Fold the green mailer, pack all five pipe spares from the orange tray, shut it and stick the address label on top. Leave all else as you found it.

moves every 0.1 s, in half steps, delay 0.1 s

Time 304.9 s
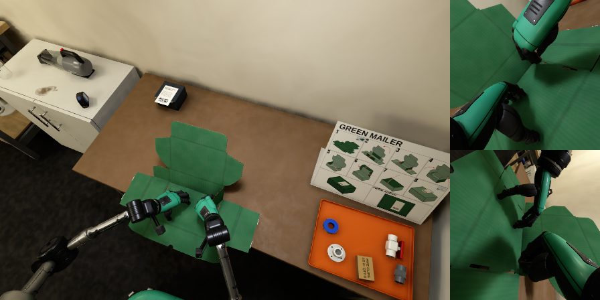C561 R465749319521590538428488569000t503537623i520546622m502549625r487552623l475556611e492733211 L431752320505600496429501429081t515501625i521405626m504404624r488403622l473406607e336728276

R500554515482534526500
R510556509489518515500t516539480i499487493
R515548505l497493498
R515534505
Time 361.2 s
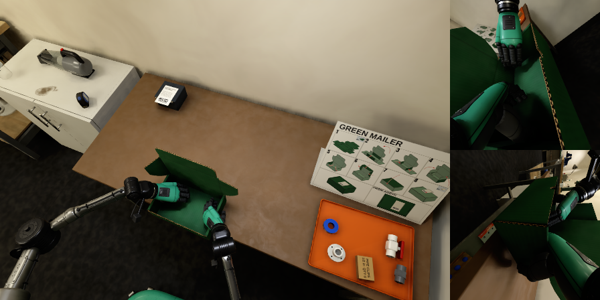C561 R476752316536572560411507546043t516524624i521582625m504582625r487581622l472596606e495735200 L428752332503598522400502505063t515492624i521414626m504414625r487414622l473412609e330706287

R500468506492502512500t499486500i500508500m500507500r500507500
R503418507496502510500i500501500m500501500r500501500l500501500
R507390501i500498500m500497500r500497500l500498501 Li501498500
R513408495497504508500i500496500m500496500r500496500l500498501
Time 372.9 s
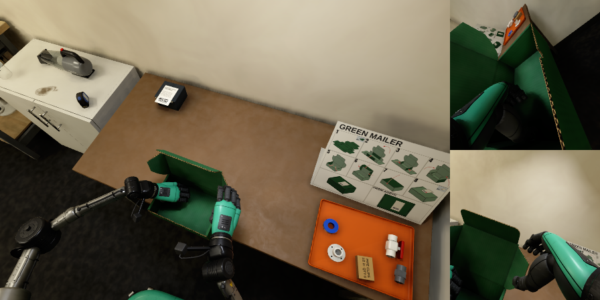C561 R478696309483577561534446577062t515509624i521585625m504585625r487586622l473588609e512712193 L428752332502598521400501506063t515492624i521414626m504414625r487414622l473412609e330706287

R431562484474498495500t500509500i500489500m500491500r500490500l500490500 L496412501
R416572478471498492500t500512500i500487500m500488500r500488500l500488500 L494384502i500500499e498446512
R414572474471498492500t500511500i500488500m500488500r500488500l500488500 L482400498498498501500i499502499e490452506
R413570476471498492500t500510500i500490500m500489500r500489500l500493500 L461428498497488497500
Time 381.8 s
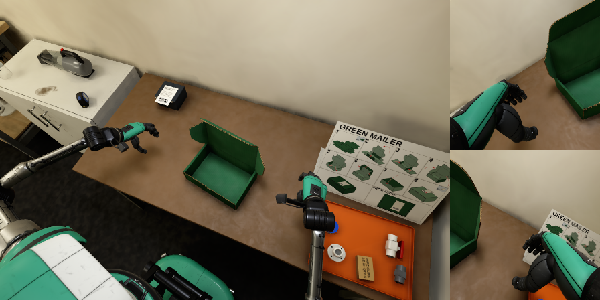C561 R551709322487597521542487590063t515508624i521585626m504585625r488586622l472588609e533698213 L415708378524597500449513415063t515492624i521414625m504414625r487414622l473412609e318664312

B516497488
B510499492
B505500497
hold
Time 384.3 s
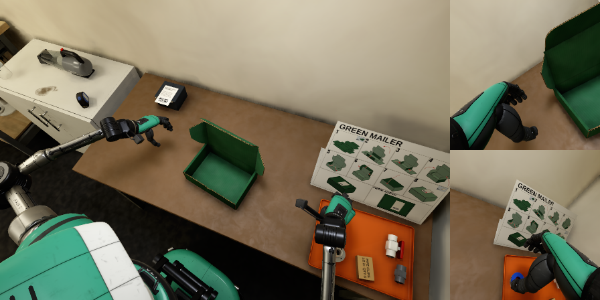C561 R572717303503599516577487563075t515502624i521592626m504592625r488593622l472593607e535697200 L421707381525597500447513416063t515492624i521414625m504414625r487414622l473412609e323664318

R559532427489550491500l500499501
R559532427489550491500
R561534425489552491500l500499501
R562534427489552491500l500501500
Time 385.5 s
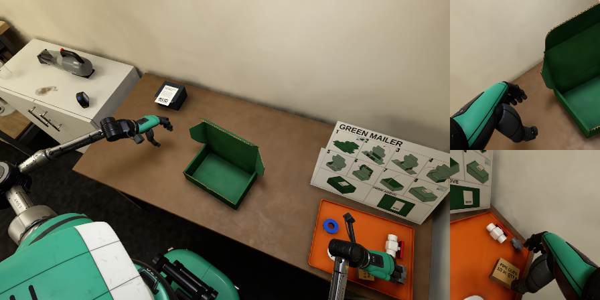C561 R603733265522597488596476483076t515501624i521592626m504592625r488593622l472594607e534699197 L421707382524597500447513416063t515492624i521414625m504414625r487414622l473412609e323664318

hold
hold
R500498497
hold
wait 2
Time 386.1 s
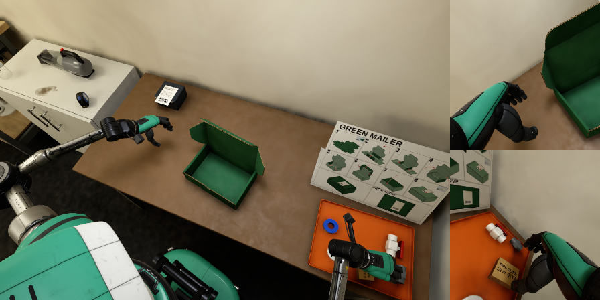C561 R603733265522597488596476483076t515501624i521592626m504592625r488593622l472594607e534699197 L421707382524597500447513416063t515492624i521414625m504414625r487414622l473412609e323664318

R503546500t500506500i500496500m500495500r500496500l500497501
R504588501
R503592503i500496500m500495500r500496500l500495502
R502568501498500499500t500503500i500499500m500499500r500497500l500497501
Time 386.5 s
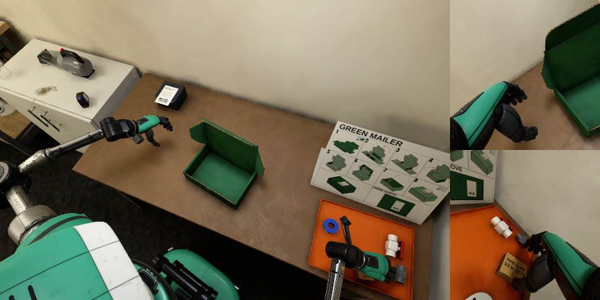C561 R604747265522597487596476483066t515507624i521588626m504587625r488589622l472591609e532703198 L421707382524597500447513416063t515492624i521414625m504414625r487414622l473412609e323664318

R500538500t500509500i500495500m500498500
Rt500502500i500499500m500499500
Rt500498500i500499500l499503499
Rt500501500i500498500m500497500r500498500l499502499
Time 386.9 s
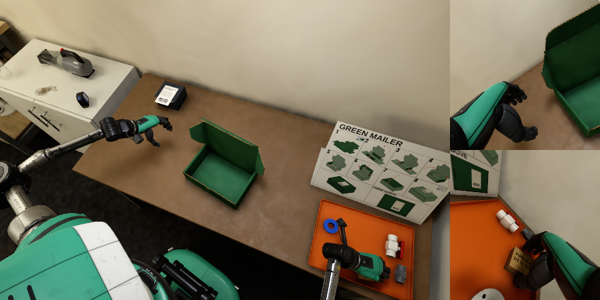C561 R604751265522597487596476483060t515511624i521586626m504586625r488587622l473586610e531705199 L421707382525597500447513416063t515492624i521414625m504414625r487414622l473412609e323664318

Rt500507500i500492500m500492500r500492500l500496499
Rt500512500i500488500m500488500r500488500l500492499
Ri500488500m500488500r500488500
Rt501499500i500498500m500498500r500494500l499495499
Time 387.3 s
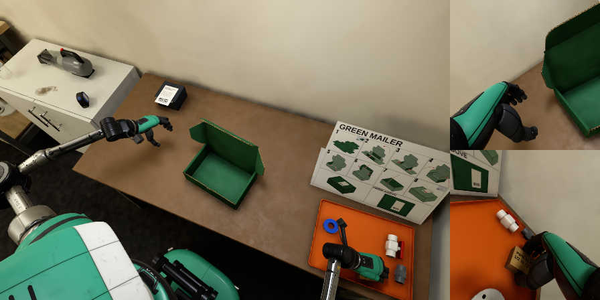C561 R604751265522597487596476483047t514515624i521578626m504578626r488576622l473579609e531705199 L421707382525597500447513416063t515492624i521414625m504414625r487414622l473412609e323664318

Rt502514498i500494499m500497499
R498504499t503530492i500486497m500494497
Rt504541487i499480495m501490497
Ri499479495m501489497r500498500
Rt503539487i499476494m501486497r500494499l500496500
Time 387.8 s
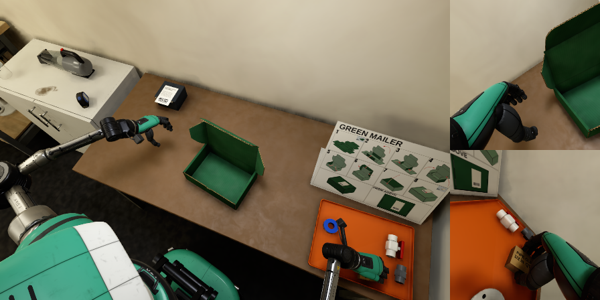C561 R604751265523596487595475483044t515519624i521578625m504578625r488575622l472576609e531705199 L421707382525597500447513416063t515492624i521414625m504414625r487414622l473412609e323664318

hold
R500504500
Rr500494499
hold
hold
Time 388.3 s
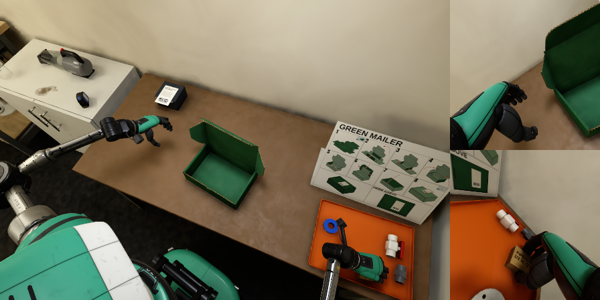C561 R604751265523596487595475483044t515519624i521578625m504578625r487574622l472573609e531705199 L421707382525597500447513416063t515492624i521414625m504414625r487414622l473412609e323664318

R498460499
R493418502e516472490
R480414512
R459440520499498502500
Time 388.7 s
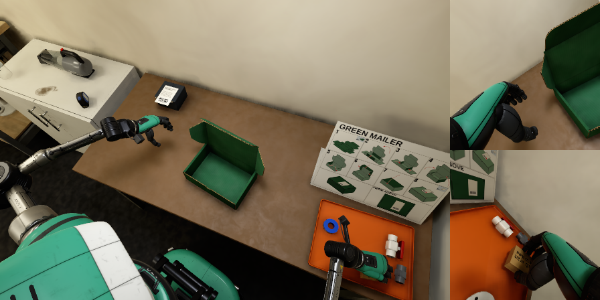C561 R602739266523596487595475483044t515518624i521577625m504577625r487573622l472573609e533701198 L422707382524597500447513416063t515492624i521414625m504414625r487414622l473412609e323664318

R431464536498480506500
R409476549498460509500
R394484554497450510500
R388486558497446510500e502494486
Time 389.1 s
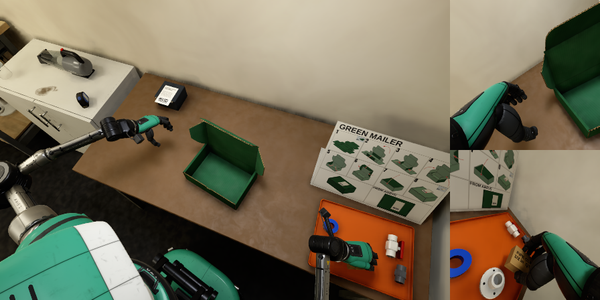C561 R584734276520597490598480507044t515518624i521577625m504577625r487573622l472573609e532701195 L421707382524597500447513416063t515492624i521414625m504414625r487414622l473412609e323664318

R387486559495446512500e502494494
R387486559495446512500e502500504
R389486560497446513500t502540486r501494499
R387488559497444513500
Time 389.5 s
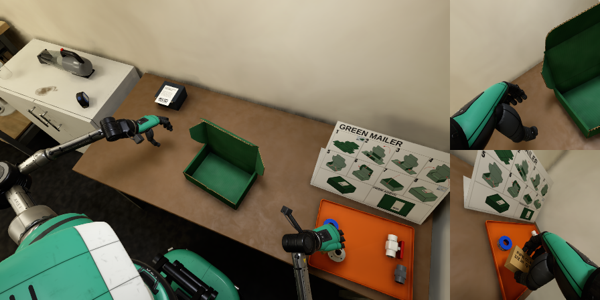C561 R559731289516599494589489545044t515518624i521577625m504577625r488573622l472573609e533701196 L421707382524597500447513416063t515492624i521414625m504414625r487414622l473412609e323664318

R387484559498446512500
R386486561498446512500
R389486560497444513500
R389486560497444513500
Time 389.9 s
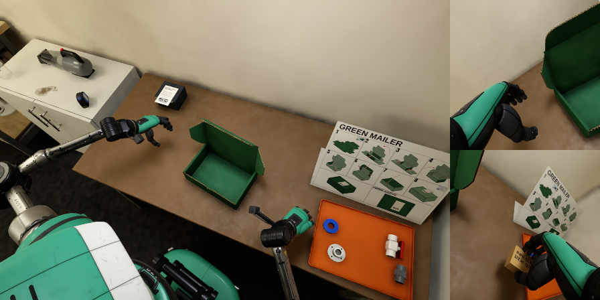C561 R535728301509600496564497577044t515518624i521577625m504577625r488573622l472573609e531704204 L421707382524597500447513416063t515492624i521414625m504414625r487414622l473412609e323664318

R389486560497446513500e492512562
R389486560497446510500
R389486560497446510500
R390488562499452510500
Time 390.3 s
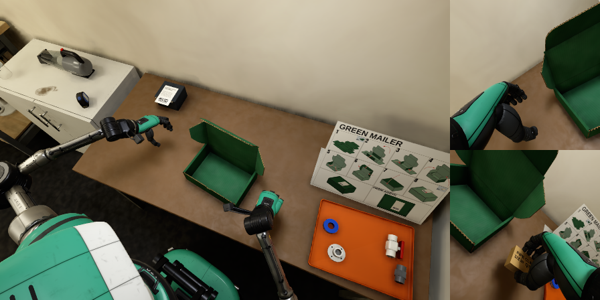C561 R511726314503600495529504596044t515518624i521577625m504577625r488573622l472573609e529707218 L421707382524597500447513416063t515492624i521414625m504414625r487414622l473412609e323664318

R403492565508486499500t501540486r500493498
R416498571519522490500
R432504581524540484500
R443508588525544482500
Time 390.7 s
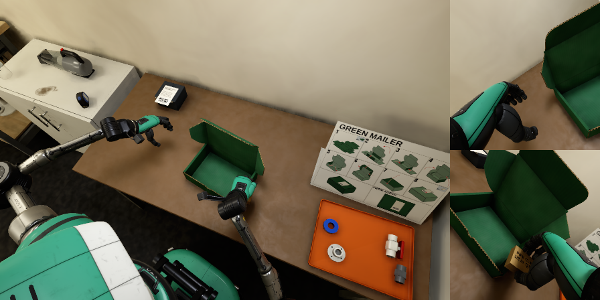C561 R493725330508600505535493594044t515518624i521577625m504577625r487573622l472573609e519712236 L421707382524597500447513416063t515492624i521414625m504414625r487414622l473412609e323664318

R458514596524540484500
R471518596520534486500
R485512561513520490500e463492547
R495504522
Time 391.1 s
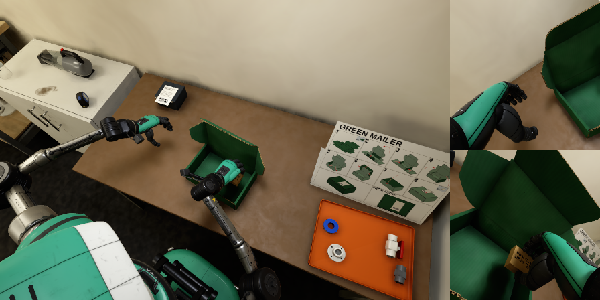C561 R486728348521597514553477581044t515518624i521577625m504577625r487573622l472572609e507712251 L421707382524597500447513416063t515492624i521414625m504414625r487414622l473412609e323664318

hold
hold
hold
hold
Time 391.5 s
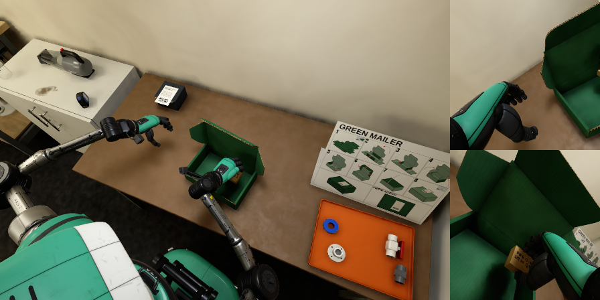C561 R487728348521597516554475581044t515518624i521577625m504577625r487573622l472572609e507711251 L421707381524597500447513416063t515492624i521414625m504414625r487414622l473412609e323664318

R502500501
hold
Rt500540486i500477495m500487497
hold
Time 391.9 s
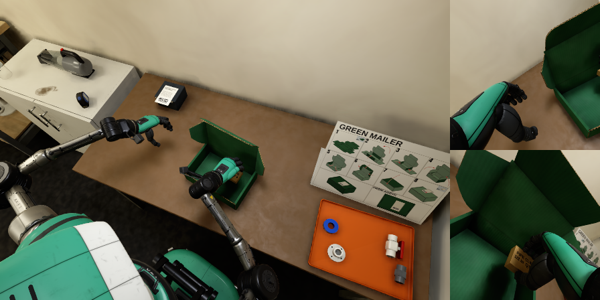C561 R487728349521597516554475581044t515518624i521577625m504577625r487573622l472572609e507712251 L421707382524597500447513416063t515492624i521414625m504414625r487414622l473412609e323664318

hold
R509538511
R517576520
R513588516
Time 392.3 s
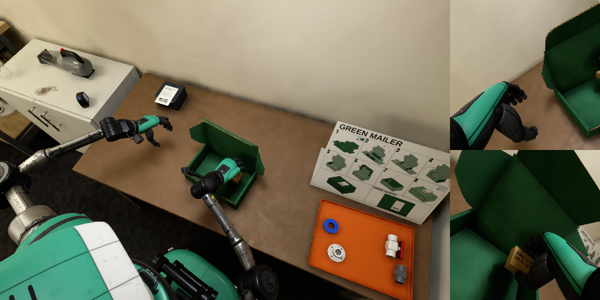C561 R489739351521597515554476581044t514518624i521577625m504577625r487573622l472573609e506713250 L421707382524597500447513416063t515492624i521414625m504414625r487414622l473412609e323664318

R505578510500500500500
R500564503e494510492
R500548500
R501526498
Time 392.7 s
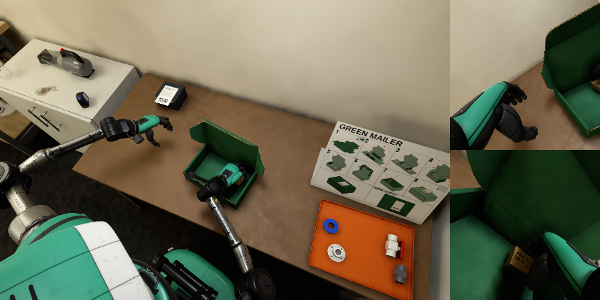C561 R489750352521597515554476581044t514518624i521577625m504577625r487573622l472572609e505716248 L421707382524597500447513416063t515492624i521414625m504414625r487414622l473412609e323664318

R500510500t501531491i500483496m500490497r501495499
R500500500t500511498i500494499m500497499r500498500
Rt500499500i500501500m500501500r500501500l500501500
Rt500499500i500501500m500501500r500502500l500502500
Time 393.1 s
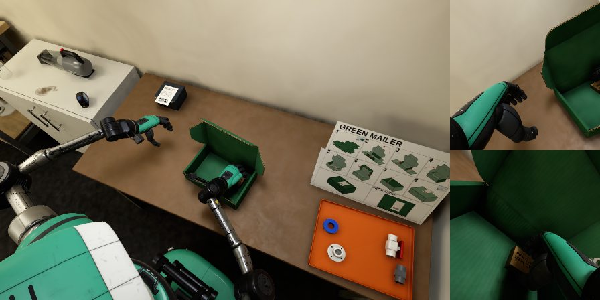C561 R489752352521597515554476581047t514516624i521578625m504578625r488574622l472573609e504716248 L421707382524597500447513416063t515492624i521414625m504414625r487414622l473412609e323664318

Rt500499500i500502500m500502500r500503500l500503500
Rt500499500i500502500m500502500r500503500l500503500
Rt500495500i500505500m500505500r500506500l500507500
Rt501490500i500510500m500510500r500511500l500514500
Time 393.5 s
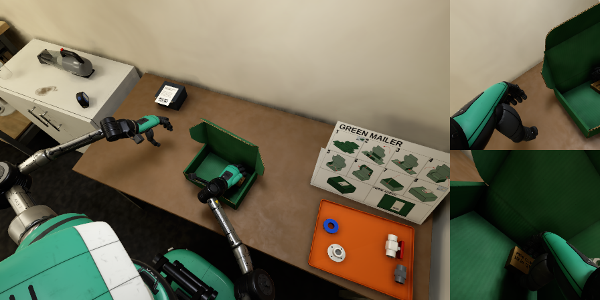C561 R489752352521597515554476581053t514513624i521581626m504581625r488578622l472577609e504716248 L421707382524597500447513416063t515492624i521414625m504414625r487414622l473412609e323664318

Rt501492500i500507500m500507500
R498498499t501496500i500502500m500502500l500506500
Rt501498500
hold
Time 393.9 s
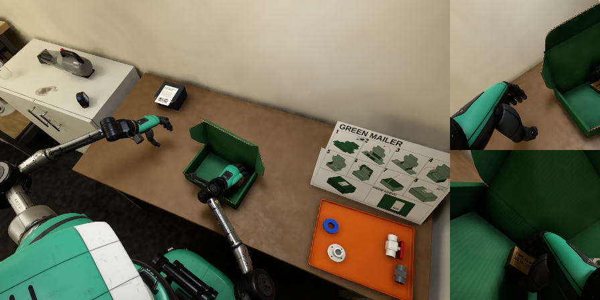C561 R489751352521597515554476581065t515507624i521586626m504587626r488587622l472589609e504716248 L421707382524597500447513416063t515492624i521414625m504414625r487414622l473412609e323664318

Rt501500500
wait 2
R498450496
R495404490
R488390477497494503500e522476511
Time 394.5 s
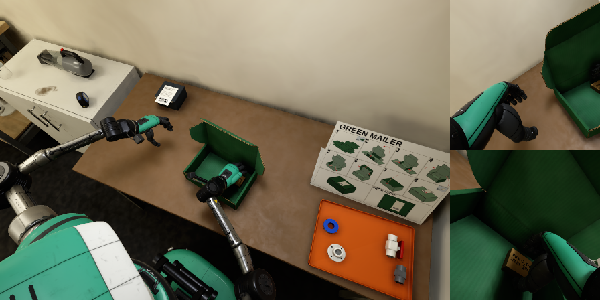C561 R489742351521597515554475581065t515507624i521586626m504587626r488587622l472589609e506715249 L421707382524597500447513416063t515492624i521414625m504414625r487414622l473412609e323664318

R484406463493488505500
R493430449489482507500
R508454438487478510500
R532474422481470513500
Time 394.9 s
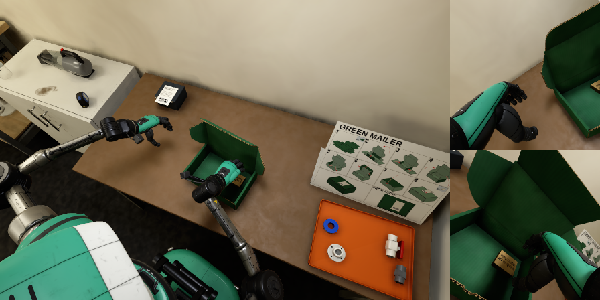C561 R487726341515598511545483588065t515507624i521586626m504587626r488587622l472589609e512712246 L421707382525597500447513416063t515492624i521414625m504414625r487414622l473412609e323664318

R553486406479462516500
R574494403477460517500
R589498410479464516500t500498500i500503500m500503500r500503500l500503499e564472402
R604500433491496511500t500493500i500508500m500508500r500508500l500507497e548474409
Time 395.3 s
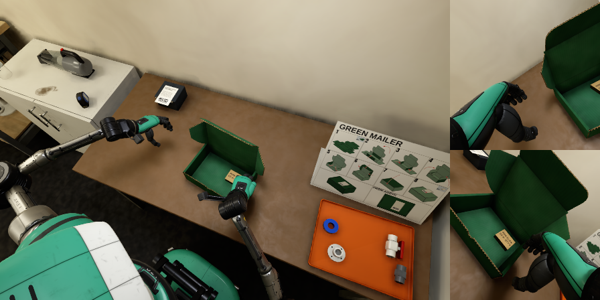C561 R501725321502600498520502598065t515506624i521587626m504587626r488588622l472589609e526709226 L421707381525597500447513416063t515492624i521414625m504414625r487414622l473412609e323664318

R615504454505532504500t500493500e529484420
R622506462510550498500l500504499
R622506462512554495500l500500501
R620506463512554495500
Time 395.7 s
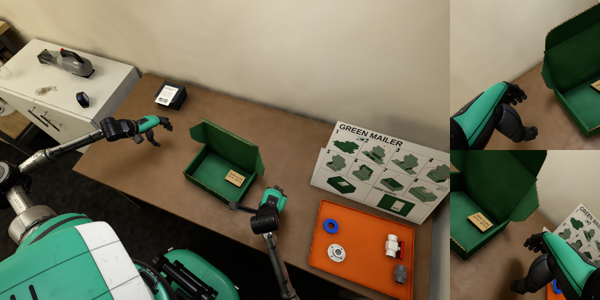C561 R526726312502600504548496587079t515500624i521594626m504594626r488595622l472596607e530706210 L421707382525597500447513416063t515492624i521414625m504414625r487414622l473412609e323664318

R620508463514552496500l501500500
R622508464512552495500l500502499
R622508464512552495500
R619508465512552495500
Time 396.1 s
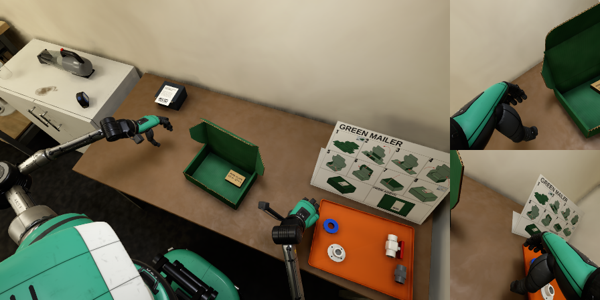C561 R553728305508599512577487562080t515499624i521594626m504594626r488595622l473594607e531705201 L421707382525597500447513416063t515492624i521414625m504414625r487414622l473412609e323664318

R619508465512554495500e502496488
R622506464512554495500
R622506464512552495500
R619508465514552496500
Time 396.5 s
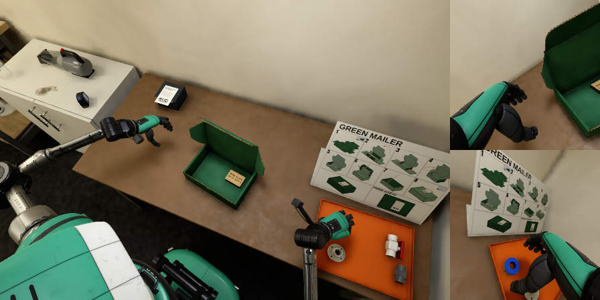C561 R579729297516597516594480526080t515499624i521594626m504594626r488595622l473593608e531705200 L421707382524597500447513416063t515492624i521414625m504414625r487414622l473412609e323664318

R619508465514554496500
R621508466512554495500
R619508467512554495500e504496551
R619508467512552495500e506488560
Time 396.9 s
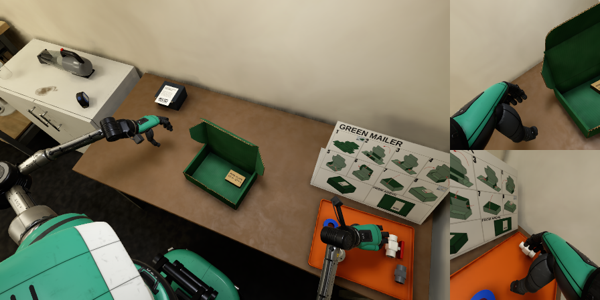C561 R609731288527595518595477481080t515499624i521594626m504594626r488595622l473593608e531705208 L421707382524597500447513416063t515492624i521414625m504414625r487414622l473412609e323664318

R618508466512548495500e508482567
R617508468507532495500e512470563
R610506470
R571502481
